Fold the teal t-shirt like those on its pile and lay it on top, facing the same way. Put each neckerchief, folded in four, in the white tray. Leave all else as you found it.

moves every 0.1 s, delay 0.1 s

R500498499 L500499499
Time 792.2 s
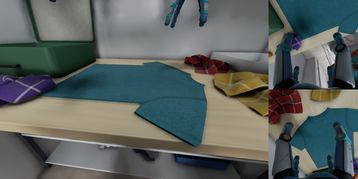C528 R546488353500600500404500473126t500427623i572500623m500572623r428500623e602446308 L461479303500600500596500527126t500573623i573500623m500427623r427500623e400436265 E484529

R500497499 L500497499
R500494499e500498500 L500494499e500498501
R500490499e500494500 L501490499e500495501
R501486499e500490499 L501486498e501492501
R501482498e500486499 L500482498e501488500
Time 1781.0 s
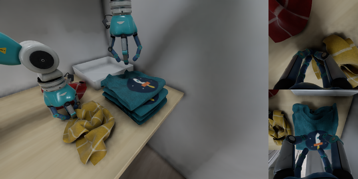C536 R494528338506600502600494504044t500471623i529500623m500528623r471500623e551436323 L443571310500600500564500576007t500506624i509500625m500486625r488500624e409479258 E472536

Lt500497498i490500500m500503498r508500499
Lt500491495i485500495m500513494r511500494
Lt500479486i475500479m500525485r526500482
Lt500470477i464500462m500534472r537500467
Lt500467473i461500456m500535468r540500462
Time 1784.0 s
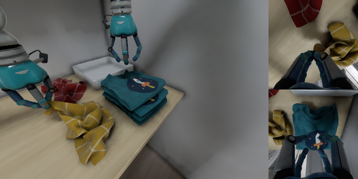C536 R494528338506600502600494503042t500472623i528500623m500528623r472500623e551435323 L435549301500600500564500577000t500505625i504500624m500496621r491500624e396460251 E472536

R496499493t500507498i490500497m500490497r510500497 L483483484500497500500
R496498492500500501500t500498501i503500501m500504501r497500501 L481481482500497500500
R495498492i504500502m500505502r496500502 L478480480500497500500
R495499492i506500502m500506502r494500502 L477480479500497500500e482483476
R495499492500500501500 L477481478500496500500e483482474
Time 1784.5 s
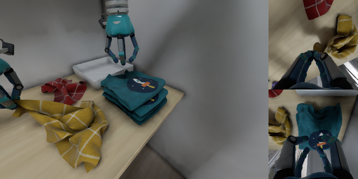C536 R491528334505600502600495503038t500474623i525500623m500525623r475500623e549435323 L424540292500600500560500580000t500505625i504500625m500496621r491500624e387452242 E472536

R495499492 L477483478500496500500
R496498492 L476485478500497500500
R495498492500500501500 L475487478500496500500
R495498492 L475488478499495500500
R495499492499500501500 L476489478499496500500m500532470
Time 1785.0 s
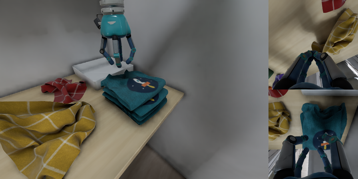C536 R488528330504600502600496503040t500473623i527500623m500526623r473500623e547435322 L411532280500600501553500585000t500505625i504500624m500496621r491500624e378445226 E472536

R495499492 L476489478500496500500
R495499492500500501500 L475489477500495500500
R495498492 L475490477500495500500e492493469
R496498492500500501500 L475491476500495500500
R496498492 L474491476500495500500
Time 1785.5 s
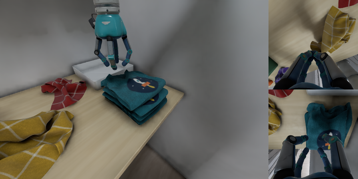C536 R485528326502600501600497503040t500473623i527500623m500526623r473500623e545434321 L397527268500600501546499589000t500505625i504500624m500495621r491500624e372442209 E472536

R495499492 L474492476499495500500
R495499492500500501500e494497497 L473492476499495500500
R495499492 L473493476500495500500
R496499492500500501500 L474494476500495500500
R496498493 L476496477500495500500
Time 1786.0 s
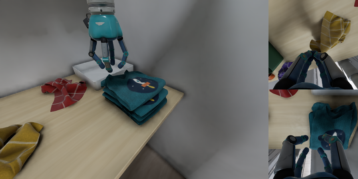C536 R482529322501600501600499504040t500473623i527500623m500526623r473500623e542433320 L382523255500600500537500593000t500505625i504500624m500496621r491500624e369441191 E472536

R496498494499500501500 L478497480500496501500
R497499495 L482497485500497501500
R498499496 L488498489500498500500
L494498494500499500500
hold
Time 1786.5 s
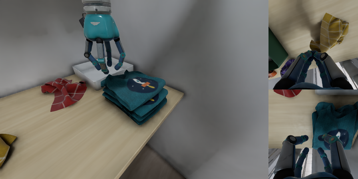C536 R481529320500600500600500504040t500473623i527500623m500526623r473500623e541433319 L372523247500600500531500595000t500505625i504500624m500496621r491500624e369443179 E472536

hold
hold
hold
hold
E508501
E532503
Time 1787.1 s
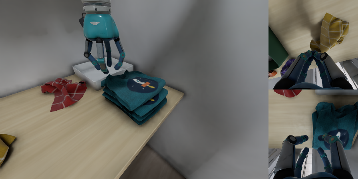C536 R481529320500600500600500503040t500473623i527500623m500526623r473500623e541433319 L372523247500600500531500595000t500505625i504500624m500496621r491500624e369443179 E472536

R500499499 E564507
E594510
E609512
L500499499 E604512
E580509
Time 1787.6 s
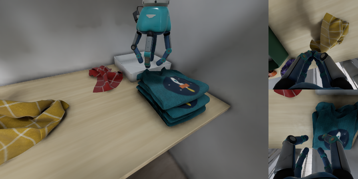C538 R519528321500600500593500464040t500473623i527500623m500526623r473500623e573433296 L390522297500600500566500575000t500505625i504500624m500496621r491500624e360442236 E496539

hold
hold
hold
hold
hold
